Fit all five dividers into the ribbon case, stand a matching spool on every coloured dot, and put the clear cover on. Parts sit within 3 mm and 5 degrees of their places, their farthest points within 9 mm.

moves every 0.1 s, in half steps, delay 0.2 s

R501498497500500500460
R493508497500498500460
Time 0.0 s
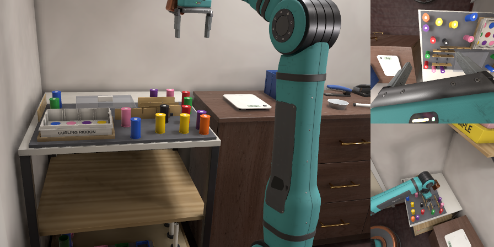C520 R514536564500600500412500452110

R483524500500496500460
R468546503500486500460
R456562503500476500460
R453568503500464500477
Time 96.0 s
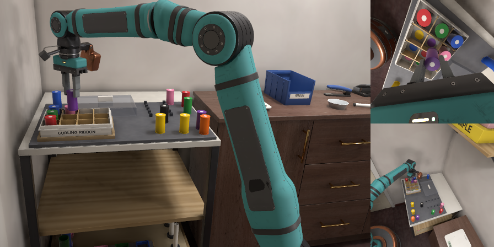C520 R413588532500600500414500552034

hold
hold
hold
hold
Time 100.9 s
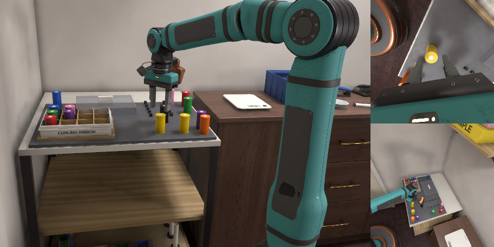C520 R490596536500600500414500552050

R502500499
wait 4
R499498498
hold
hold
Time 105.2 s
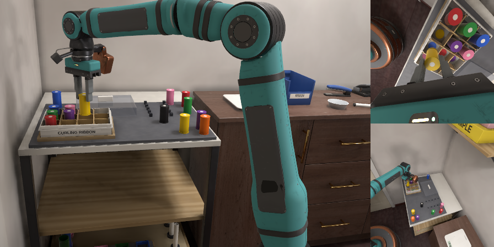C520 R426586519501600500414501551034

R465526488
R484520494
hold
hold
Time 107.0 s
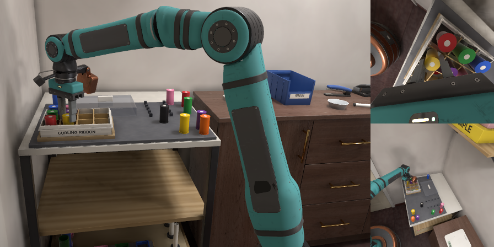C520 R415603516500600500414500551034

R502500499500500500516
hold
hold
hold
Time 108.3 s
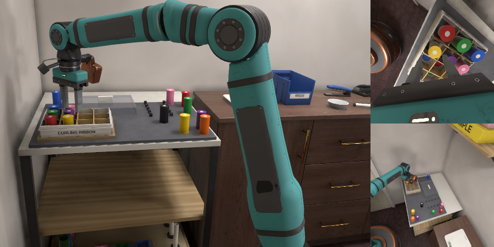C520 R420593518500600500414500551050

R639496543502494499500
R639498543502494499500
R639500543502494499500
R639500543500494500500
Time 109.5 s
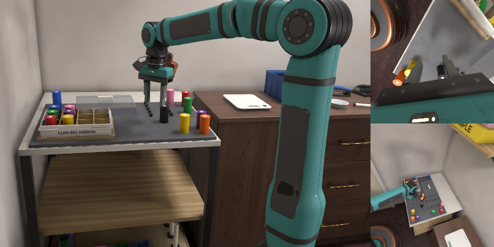C520 R487591538499600500410499544050

R631500543
R624502539
R605512532502498499500
R584520527
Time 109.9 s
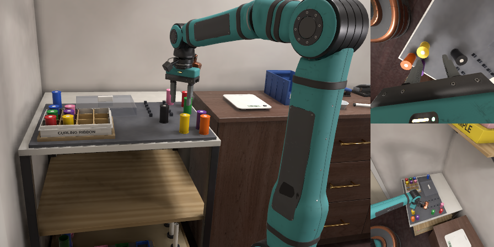C520 R510592545500600500409500541050

R556526518
R533526509
R517518503
hold
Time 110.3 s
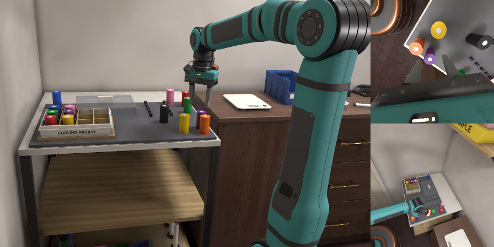C520 R525595550500600500408500540050

R502502499500500500500
hold
hold
hold
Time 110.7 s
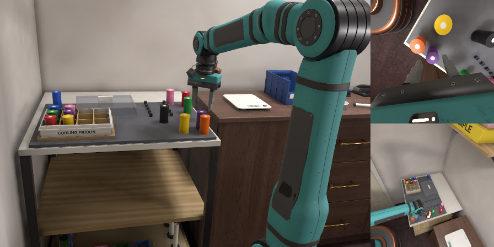C520 R527597551500600500408500540050

R502508499
R500518500
R500528500
R499532498
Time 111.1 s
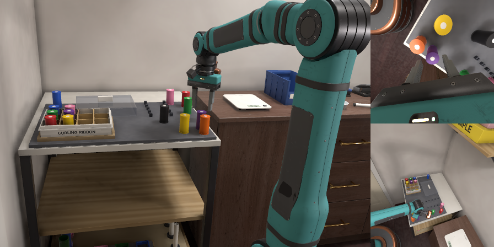C520 R527598551500600500408500540050

R501528497
R501520497
R502512499
hold
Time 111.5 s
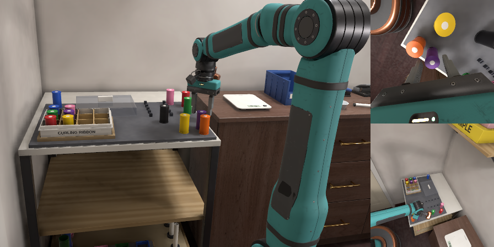C520 R527603551500600500408500540050

hold
hold
hold
R501498497500500500478
hold
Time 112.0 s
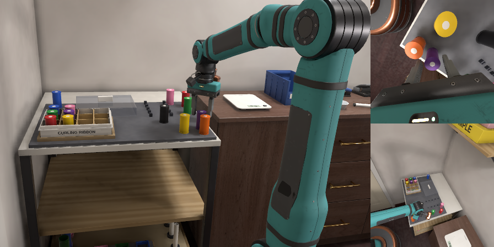C520 R527605551500600500408500540050

hold
hold
R499486498
R497466499
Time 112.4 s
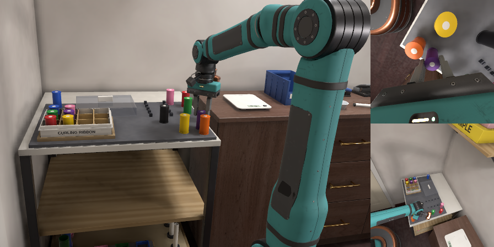C520 R527605551500600500408500540034

R486444497
R466424497
R438420494500502500500
R407426491
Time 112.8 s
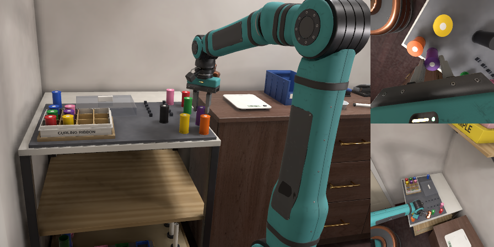C520 R526599551500600500408500540034

R382442491500504500500
R367460490500506500500
R361474489498506501500
R358484488498506501500
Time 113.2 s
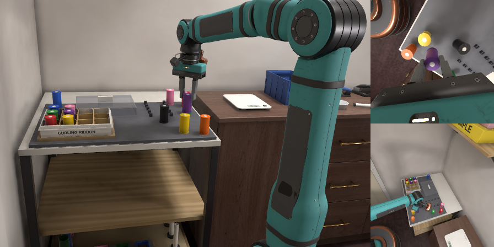C520 R510588550501600500409500541034

R358490488499506503500
R358494488501506502500
R358496488501506502500
R357498489498506501500
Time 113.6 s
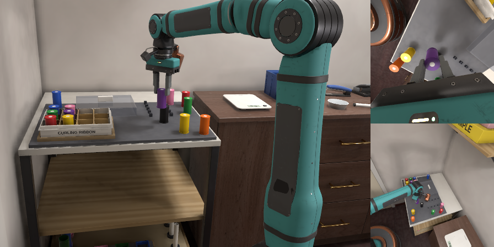C520 R487585549501600500410501544034

R357500489498506501500
R357500489498506501500
R358498488501506502500
R358498488501506502500
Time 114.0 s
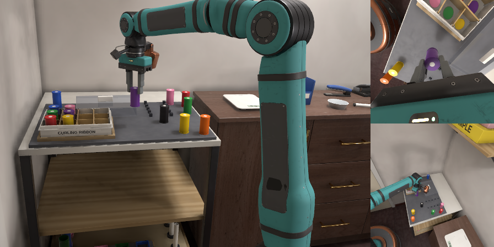C520 R463585548501600500412501547034

R364498489501506502500
R370502490
R384508490
R402516492498502501500
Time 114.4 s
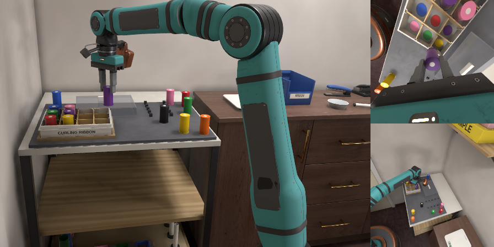C520 R439585547501600500414500550034

R431522494
R459526497
R482522498
R494512499
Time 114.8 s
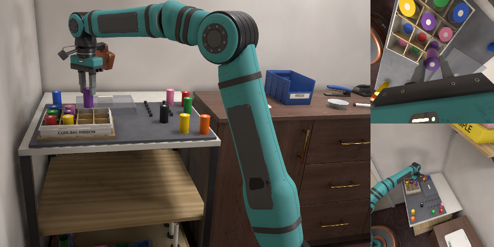C520 R423589546501600500414501551034

hold
hold
hold
hold
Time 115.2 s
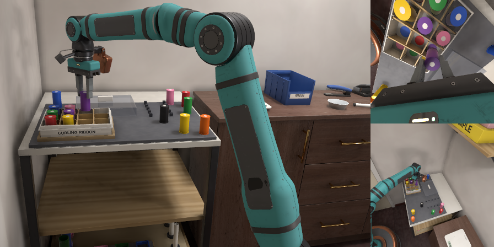C520 R421591546500600500414500551034

hold
hold
R504496499
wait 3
R503508501
R503520501501500502500
R503536501
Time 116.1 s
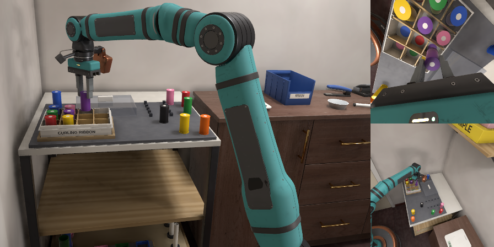C520 R422591546500600500414500551034

R502544499
R502546499
R502544499
R503534501
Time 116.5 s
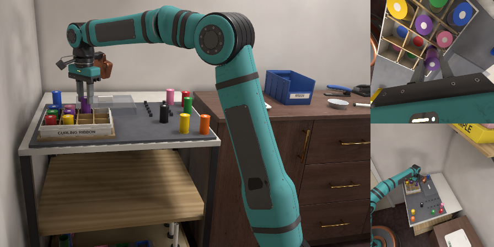C520 R422597546500600500414500551034

R504524499
R504512499
hold
hold
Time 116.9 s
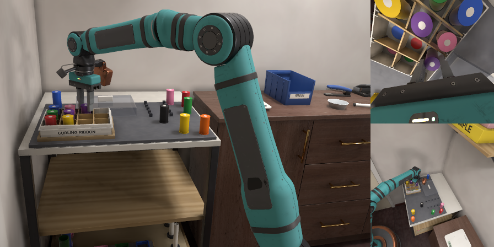C520 R422604546500600500414500551034

R502498499500500500516
hold
hold
hold
R502494499
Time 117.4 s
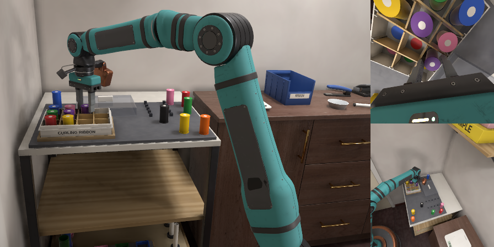C520 R422604546500600500414500551050

R502476499
R503456501
R512430506
R527420518
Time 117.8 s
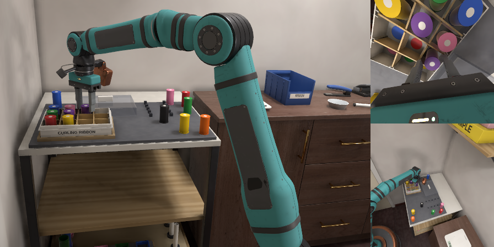C520 R422602546500600500414500551050

R554434540
R582456563
R602480578
R612492586
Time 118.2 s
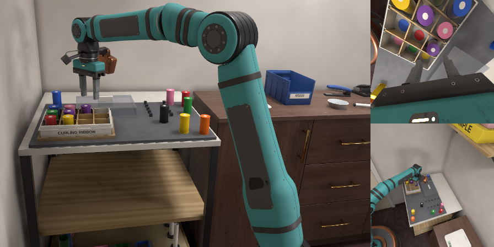C520 R427591550500600500414500551050

R613498587
R613500587
R615498586
R615500586
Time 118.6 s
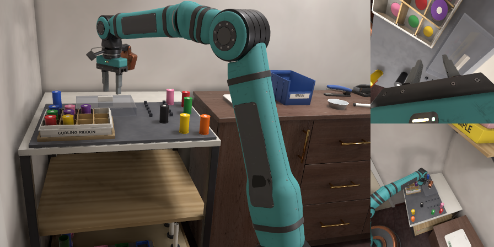C520 R445590564500600500414500551050

R615500586
R613500587
R613500587
R613500587
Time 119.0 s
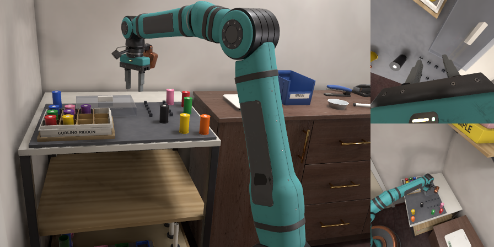C520 R461591576499600500414500551050

R613500587
R613500587
R613500587
R612502586
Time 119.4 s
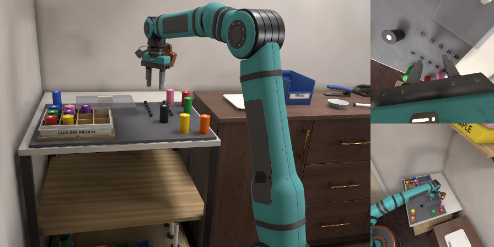C520 R482591592499600500414500551050

R607502582
R601506576
R586512565
R568520550
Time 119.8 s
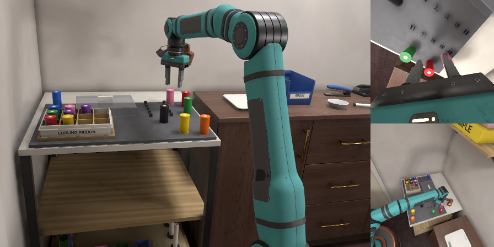C520 R501592606499600500414500551050

R544526533
R525526519
R510518508
hold
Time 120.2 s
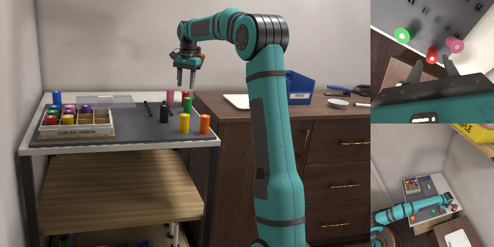C520 R512596614500600500414500551050

hold
R501498497
hold
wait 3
R497498495
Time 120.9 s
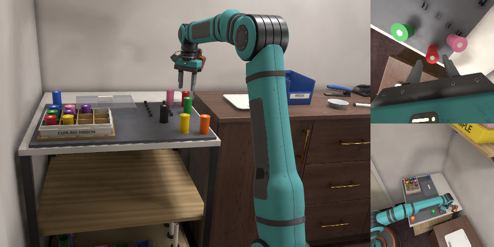C520 R513597615500600500414500551050

hold
hold
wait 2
R499506498
R499518498
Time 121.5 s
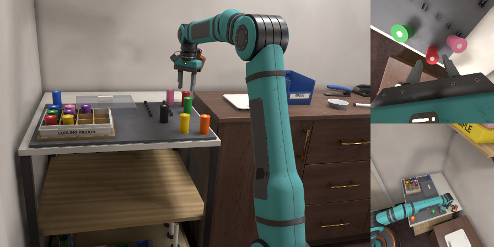C520 R512598615500600500414500551050

R499528498
R501532497
R501526497
R501520497
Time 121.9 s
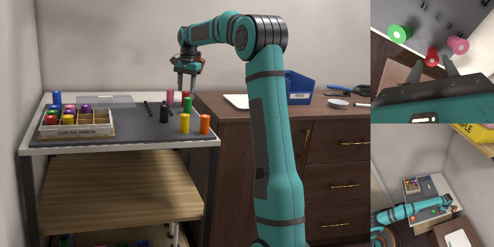C520 R512601615500600500414500551050

hold
hold
hold
hold
